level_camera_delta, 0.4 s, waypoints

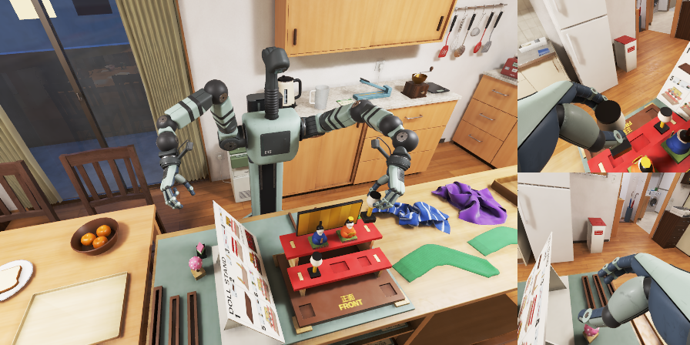R -253 580 610, 57 76 -29, -45 0 -89, 52, tips 12 7 104, 20 72 106, 5 72 105, -8 34 55. L 332 570 575, -57 82 -7, -14 -1 99, 31, tips 13 -16 105, 20 -59 105, 6 -60 105, -8 -36 47. Base. Camera 942, -2 62 79, 100 3 0

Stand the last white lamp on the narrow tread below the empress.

R500500500500500500501t500500500i500500500m500500500r500500500 L515642471500491501485t501486497i499507499m500507498r500500500 B500500500
